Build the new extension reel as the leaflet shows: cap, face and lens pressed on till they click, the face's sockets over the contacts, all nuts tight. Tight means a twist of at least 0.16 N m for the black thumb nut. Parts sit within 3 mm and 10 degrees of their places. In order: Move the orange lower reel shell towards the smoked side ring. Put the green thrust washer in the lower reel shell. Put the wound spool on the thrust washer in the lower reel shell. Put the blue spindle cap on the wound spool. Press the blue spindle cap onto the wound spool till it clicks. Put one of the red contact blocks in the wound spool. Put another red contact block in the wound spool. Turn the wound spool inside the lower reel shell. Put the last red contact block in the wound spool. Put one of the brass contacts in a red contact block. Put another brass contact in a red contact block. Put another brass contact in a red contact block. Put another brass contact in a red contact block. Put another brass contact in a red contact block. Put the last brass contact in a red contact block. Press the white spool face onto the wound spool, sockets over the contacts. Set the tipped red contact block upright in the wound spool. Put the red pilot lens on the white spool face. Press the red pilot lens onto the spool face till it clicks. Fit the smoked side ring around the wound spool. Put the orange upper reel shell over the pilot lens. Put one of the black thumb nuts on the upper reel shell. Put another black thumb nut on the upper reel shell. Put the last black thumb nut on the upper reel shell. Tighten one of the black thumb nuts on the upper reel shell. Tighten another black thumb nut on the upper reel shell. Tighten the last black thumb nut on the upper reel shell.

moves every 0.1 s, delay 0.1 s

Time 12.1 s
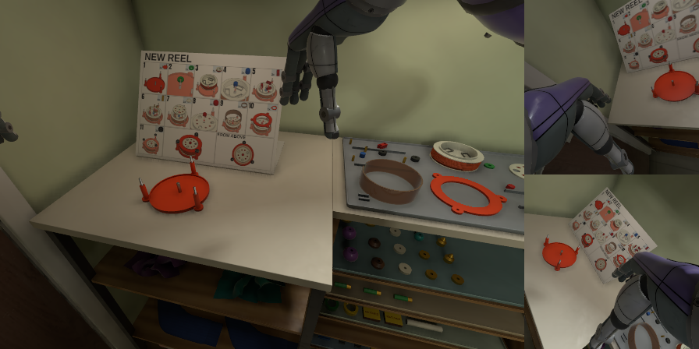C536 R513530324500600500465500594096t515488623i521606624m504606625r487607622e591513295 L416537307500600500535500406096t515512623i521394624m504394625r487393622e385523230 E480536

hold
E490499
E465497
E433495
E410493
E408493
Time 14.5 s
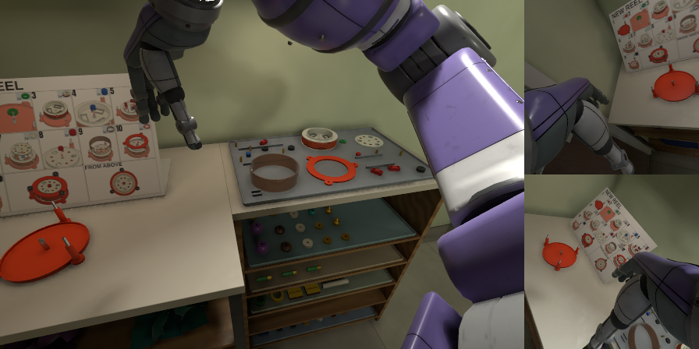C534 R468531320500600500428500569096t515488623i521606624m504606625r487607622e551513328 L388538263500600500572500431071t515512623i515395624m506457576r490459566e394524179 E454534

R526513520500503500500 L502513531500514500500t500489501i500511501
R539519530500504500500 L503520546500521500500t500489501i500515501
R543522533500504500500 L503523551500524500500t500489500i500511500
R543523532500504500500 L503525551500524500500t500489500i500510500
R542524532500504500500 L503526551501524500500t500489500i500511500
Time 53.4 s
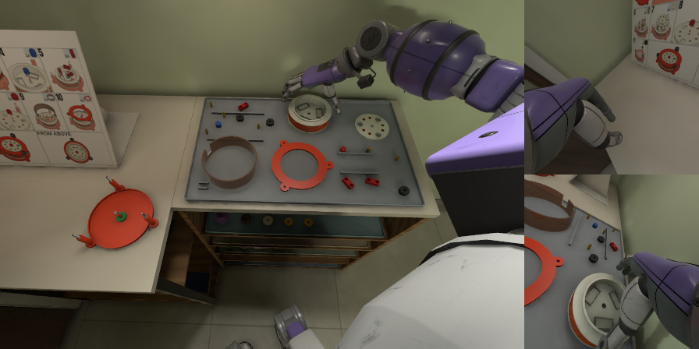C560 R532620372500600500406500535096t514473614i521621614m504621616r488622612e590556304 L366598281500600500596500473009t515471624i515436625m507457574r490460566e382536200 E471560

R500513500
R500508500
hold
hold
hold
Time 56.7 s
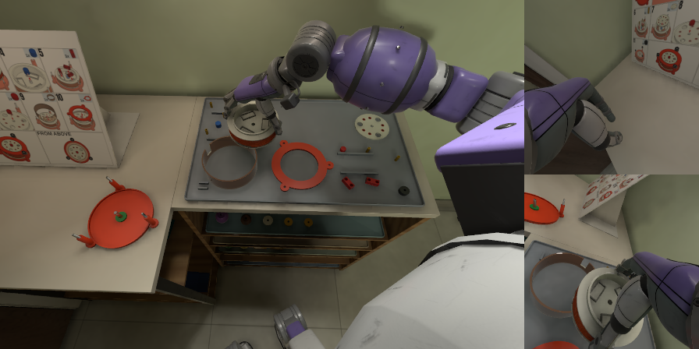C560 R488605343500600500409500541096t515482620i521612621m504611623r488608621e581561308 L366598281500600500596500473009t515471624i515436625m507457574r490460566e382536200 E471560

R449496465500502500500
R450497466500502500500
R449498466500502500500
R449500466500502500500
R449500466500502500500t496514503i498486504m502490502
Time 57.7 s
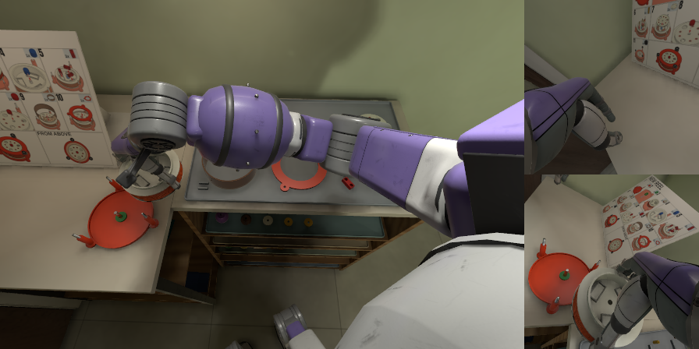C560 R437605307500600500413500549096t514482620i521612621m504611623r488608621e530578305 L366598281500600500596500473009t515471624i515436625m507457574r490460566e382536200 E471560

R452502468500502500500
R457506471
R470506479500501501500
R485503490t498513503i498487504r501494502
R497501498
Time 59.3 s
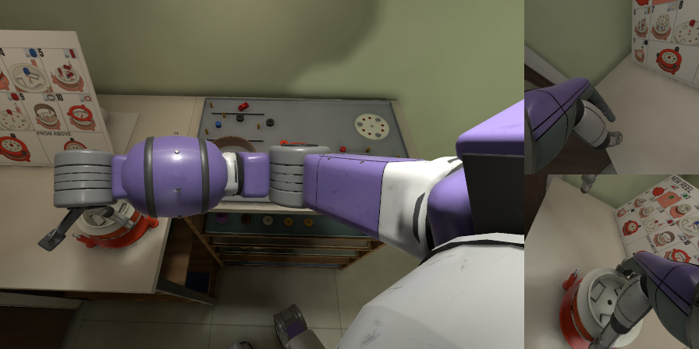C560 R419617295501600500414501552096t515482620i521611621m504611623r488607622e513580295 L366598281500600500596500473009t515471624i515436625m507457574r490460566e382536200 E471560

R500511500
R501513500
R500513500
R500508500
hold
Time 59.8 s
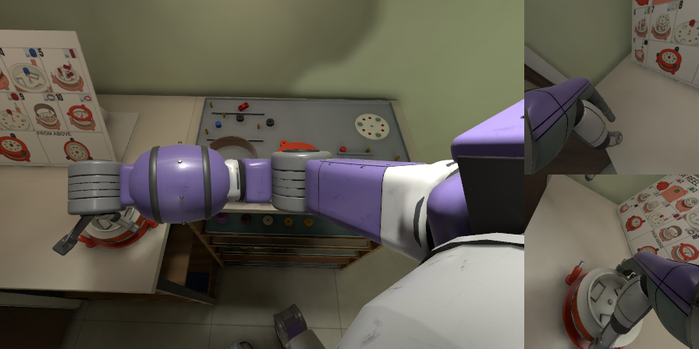C560 R419623295501600500414501552096t515482620i521611621m504611623r488607622e514582293 L366598281500600500596500473009t515471624i515436625m507457574r490460566e382536200 E471560

hold
hold
R500500500t499510502i499491503m500492501r501494502
Rt499503501i500497501m500497501r500498501
Rt500499500i500501500m500501500r500501500
Rt499498499i500501499m500501499r500501499
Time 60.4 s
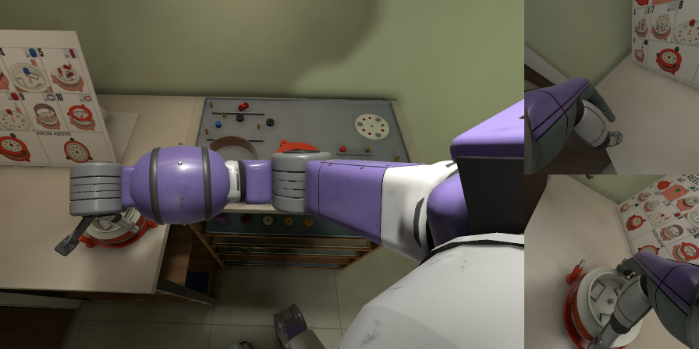C560 R419623295501600500414501552096t516481620i521613620m504612623r488608622e514582293 L366598281500600500596500473009t515471624i515436625m507457574r490460566e382536200 E471560

Rt499498498i500501499m500502498r500502498
Rt499498498i500502498m500502498r500502498
Rt499496497i500505496m500506495r500507496
Rt502493496i500507496m500508495r500510494
Rt500495497i500505497m500506496r500510493
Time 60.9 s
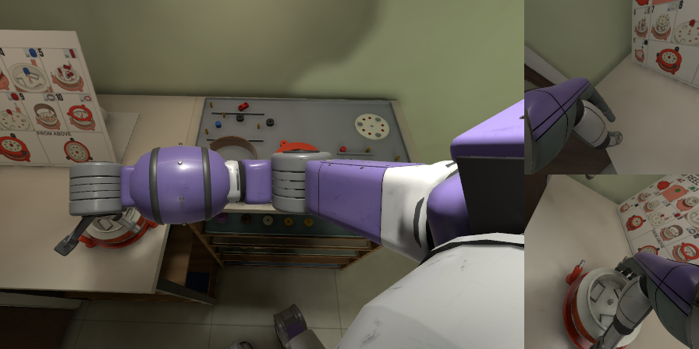C560 R419622295501600500414501552096t515475616i521618616m504619618r488616617e514582293 L366598281500600500596500473009t515471624i515436625m507457574r490460566e382536200 E471560

hold
R500499500
R500492500
R500483500
R500468500
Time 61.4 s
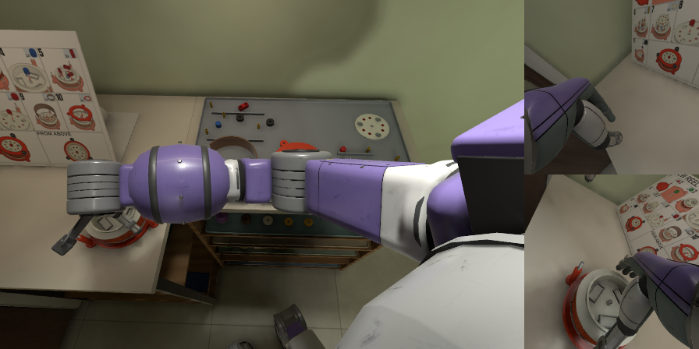C560 R419619295501600500414501552096t515472614i521621615m504621616r487622612e514581294 L366598281500600500596500473009t515471624i515436625m507457574r490460566e382536200 E471560

R500459500
R500469500
hold
R500499500
hold
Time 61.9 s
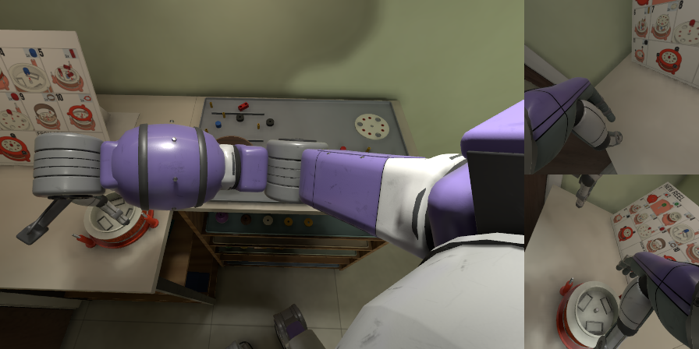C560 R419608295501600500414501552096t515472614i521621615m504622616r487622612e512578296 L366598281500600500596500473009t515471624i515436625m507457574r490460566e382536200 E471560

hold
Rt500502501i499498502m500493502r500498501
Rt501506504i497493505m500467502r500476506
Rt501511507i495488508m501434482r500437495
Rt502512507i495487507m502436462r502428468
Rt500510505m502462460r503450451
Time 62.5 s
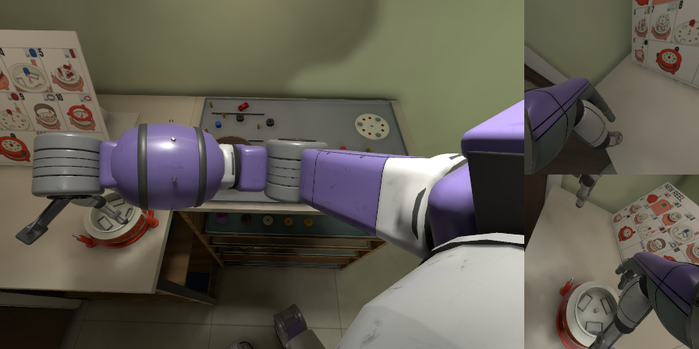C560 R419608295501600500414501552086t516482621i516610622m505556599r488558605e511578296 L366598281500600500596500473009t515471624i515436625m507457574r490460566e382536200 E471560

Rr502482466
hold
Rm500499497r500500494
R502500503500501500500t500503501i500498501
R515498520500506500500t500508501i500492501m500500499e514499510
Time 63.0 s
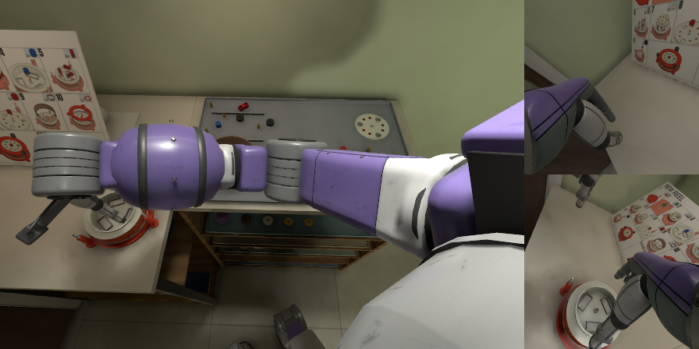C560 R419608295501600500415501552071t516488623i515605624m506543575r490540567e512578296 L366598281500600500596500473009t515471624i515436625m507457574r490460566e382536200 E471560

R529497539500512501500t500512501i500489501e526499516
R538497550500515501500t499512500i500489500
R540498552500516500500t499511500i500493499
R540498553501517500500t500512500i500491500
R539499551501516500500t500514500i500488500
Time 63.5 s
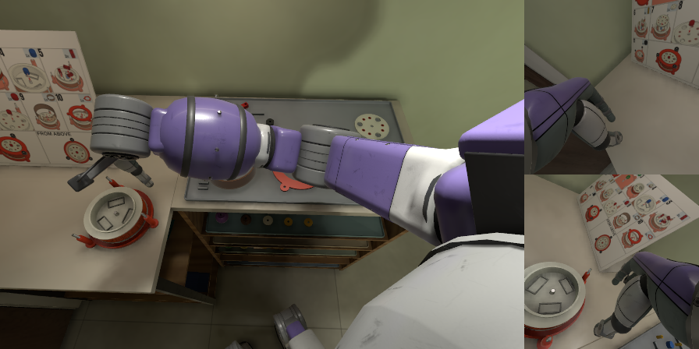C560 R436606319500600500430500572044t515507624i515588626m506543574r490540567e527578303 L366598281500600500596500473009t515471624i515436625m507457574r490460566e382536200 E471560

R540502552501516500500t500512500i500489500e532496511
R540505553501516500500t500510500i500489500e530495510
R539507552501516501500t500509500i500488500e527496507
R538509551501516501500t500508500i500494500e524496505
R539509551501516500500t500502500i500494500
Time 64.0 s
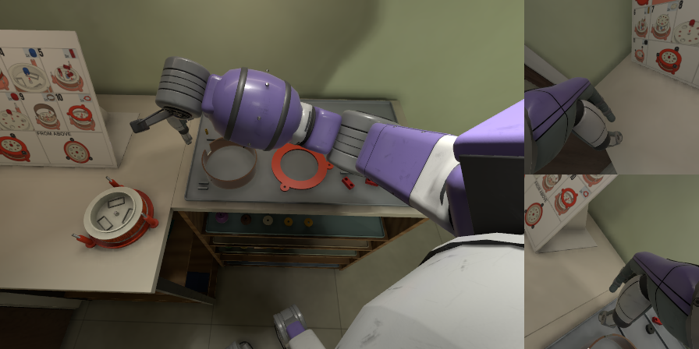C560 R457609346499600501453498588018t515524625i515570626m506543574r490540567e542576308 L366598281500600500596500473009t515471624i515436625m507457574r490460566e382536200 E471560

R538510550501515500500t500503500
R532514542501513500500t501508498i501489498m500500499r500500499
R525517533502510500500t500502500i500499500m500501500
R513512517501505500500m500500501
R505505506501502500500m500500501
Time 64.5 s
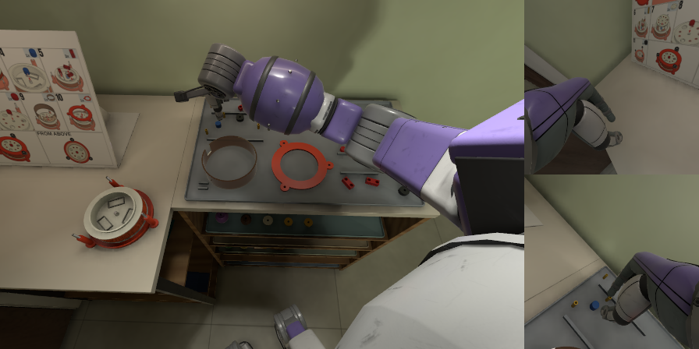C560 R471615365499600503472497596012t515528624i516566626m506544574r490540566e548576308 L366598281500600500596500473009t515471624i515436625m507457574r490460566e382536200 E471560

hold
hold
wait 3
R499500499
hold
R499500500
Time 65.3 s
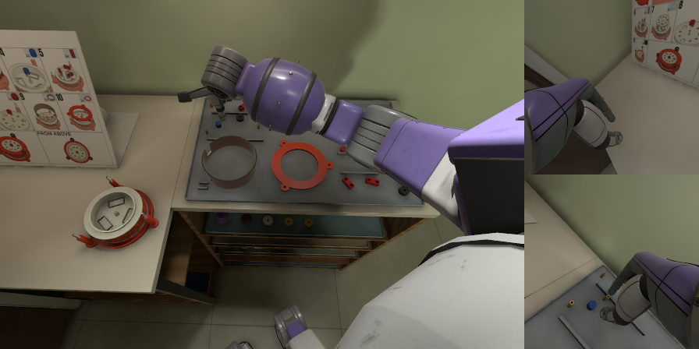C560 R471616365499600504472496596014t515527625i515567626m506544575r490540566e547576308 L366598281500600500596500473009t515471624i515436625m507457574r490460566e382536200 E471560

hold
hold
R495510499
R491519498
R492521498
R496515500
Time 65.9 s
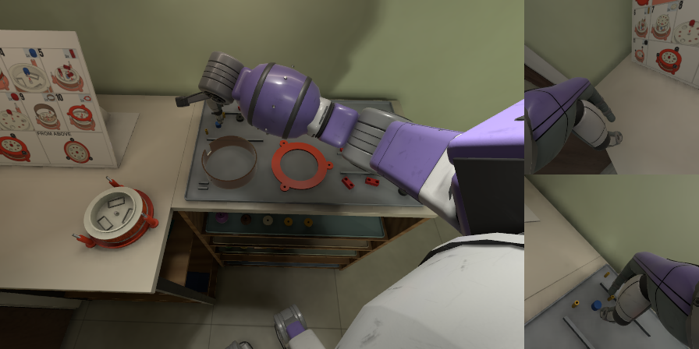C560 R469620364499600503472497596014t515527625i515567626m506544575r490540566e545578307 L366598281500600500596500473009t515471624i515436625m507457574r490460566e382536200 E471560

R499513500
R500512499
R500508499
R500504500
hold
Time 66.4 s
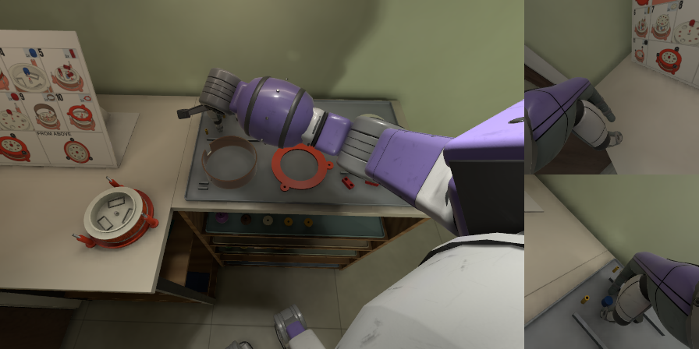C560 R468626364499600503472496596014t515527625i515567626m506544575r490540566e544579305 L366598281500600500596500473009t515471624i515436625m507457574r490460566e382536200 E471560

hold
Rt500504500i500496500
Rt500507500i500494500
Ri500494500
Rt500502499i500497499
Rt500506498i501493498m500500498r500500499
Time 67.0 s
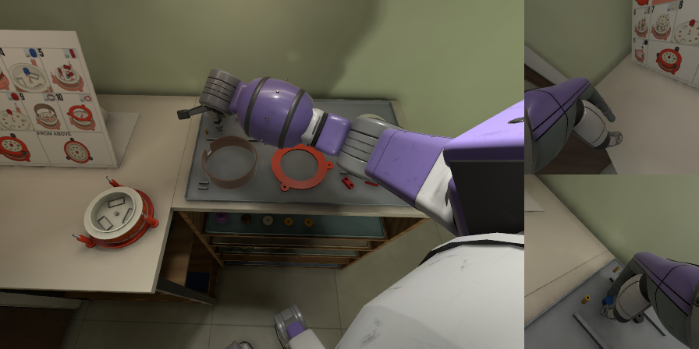C560 R468626364499600503472496596006t515532625i516561626m506544575r490540566e544579306 L366598281500600500596500473009t515471624i515436625m507457574r490460566e382536200 E471560

Rt501511497i502489497m500500497r500500497
R500499500t501512497i502488497m500500497
R500493500m500500497r500500497
R499485500m500500497r500500497e502494506
R497470497t501510497i501490496m500500497
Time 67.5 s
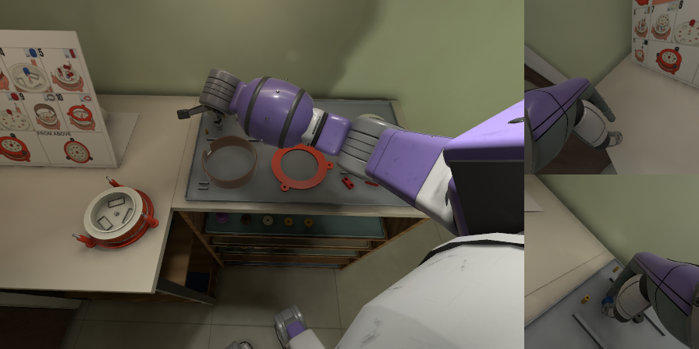C560 R468624364499600504472496596003t515533624i516559626m506544571r490540562e544578306 L366598281500600500596500473009t515471624i515436625m507457574r490460566e382536200 E471560

R494459491499498500500t501509498i501492497m500500497r500501497
R485465479499490500500t501507498i501494498m500500497
R477481468500480500500t501509498i501493498m500500497r500501497
R469490458500474500500t501510497i501492497m500500497
R466491453500472500500t501509497m500500497r500501498e495498501
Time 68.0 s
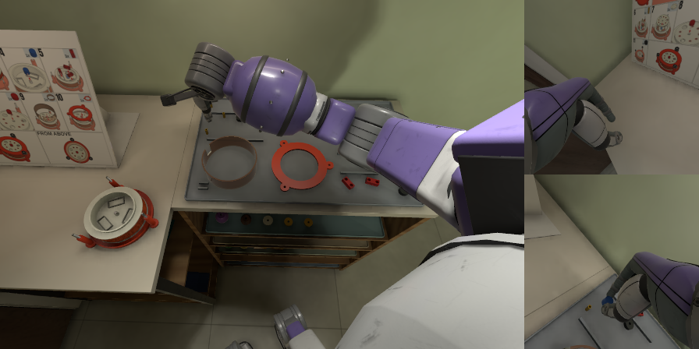C560 R461610354498600503455496589004t515533624i516559625m506544566r490542558e544576308 L366598281500600500596500473009t515471624i515436625m507457574r490460566e382536200 E471560

R464491450499472500500t501508498i501492498
R465492451499472500500t501510497i501491497m500501498r500501499
R464494450499472500500i501489497
R464495451500473500500
R464498451500473501500
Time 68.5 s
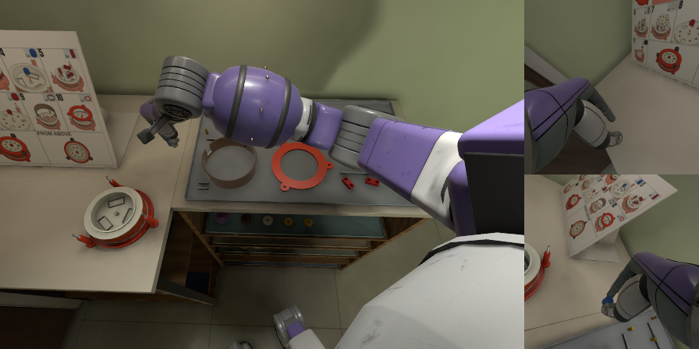C560 R443606329498600502418497557004t515533624i516559626m507545563r490543556e536575308 L366598281500600500596500473009t515471624i515436625m507457574r490460566e382536200 E471560

R464501450499472501500t501509498i501491497
R464502451499472500500t501507498i501493497e472495499
R465502452499473500500t501506498i501494498m500500501
R468504457500476501500t501505499i501496499m500499502r500499501
R474507464500480501500t501509498i501492498r500499502
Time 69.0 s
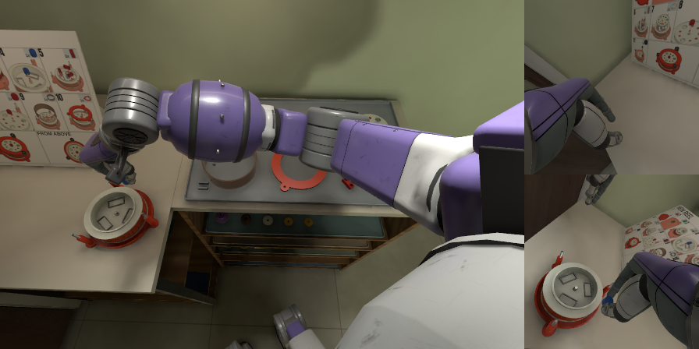C560 R425607304497600500401497512004t515533624i516559625m507545563r490543556e522574306 L366598281500600500596500473009t515471624i515436625m507457574r490460566e382536200 E471560

R485506478500487500500t501511497i502489497r500500501
R495502493t501510497m500501499r500501499
Rt501509498i502490497
Rt500506498i500493497
Rt500505499i500494498m500500501r500499501
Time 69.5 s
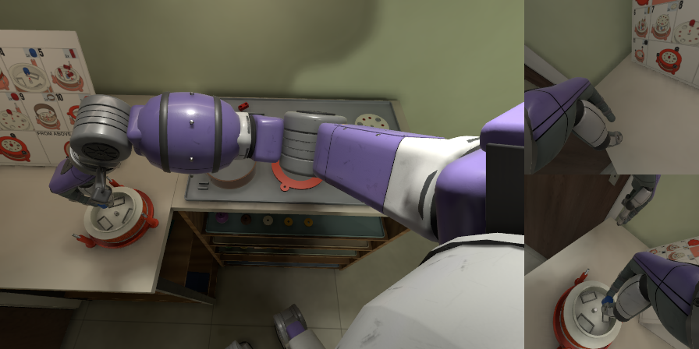C560 R419608296497600500400497497004t515533624i516559626m507545563r490543556e518573305 L366598281500600500596500473009t515471624i515436625m507457574r490460566e382536200 E471560

Rt500504499i500496499m500499503r500499503
R500504500t501507498i501494498m500499503r500499503
R500512500i501493498
R500519499t501506498i501494498
R500521499t501507498i501492498
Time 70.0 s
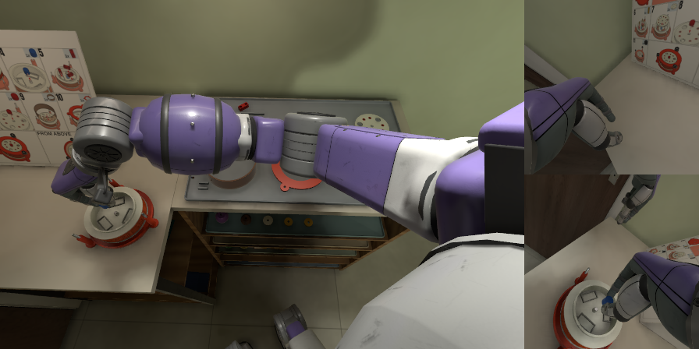C560 R419612296497600500400497497004t515533624i516560625m507544566r490542559e518575304 L366598281500600500596500473009t515471624i515436625m507457574r490460566e382536200 E471560

R500517500t501509498i502491498m500500499r500500499
R500513500t501511497i502489497m500501498r500501498
R500507500t501510497
R499504500t501507498i501492497m500501498r500501498
R499502501t500506499i500494498m500499500r500500499
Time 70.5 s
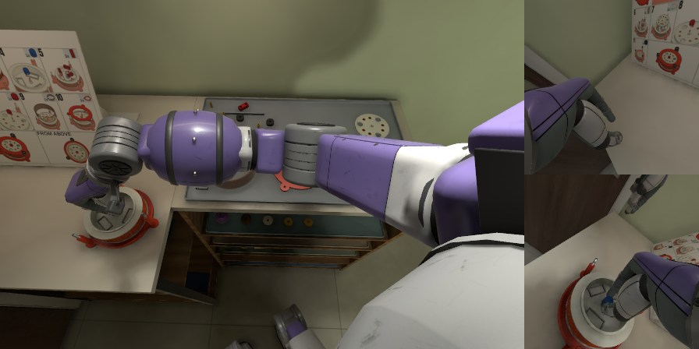C560 R419618296497600500400497497004t516533624i516559626m507545564r490543557e519577302 L366598281500600500596500473009t515471624i515436625m507457574r490460566e382536200 E471560

R499502501t500505499i500496499m500499501r500499501
R499501501t500504499m500499503r500499503
R500502500i500497499m500500503r500499504
R500503500t500503499m500500504
R500504500r500499503
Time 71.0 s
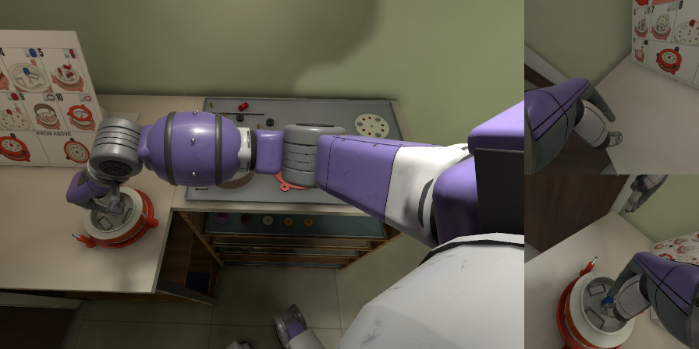C560 R419619296497600500400497497005t515532625i516560626m507544567r490542560e519577302 L366598281500600500596500473009t515471624i515436625m507457574r490460566e382536200 E471560

R500503500i500498499m500500503
Rt501504499i501497499
R500501500t501507498i501495498m499500500
Rt501510497i501491497m500500498r500501498
Rt501512497i502489497m500500497r500500497
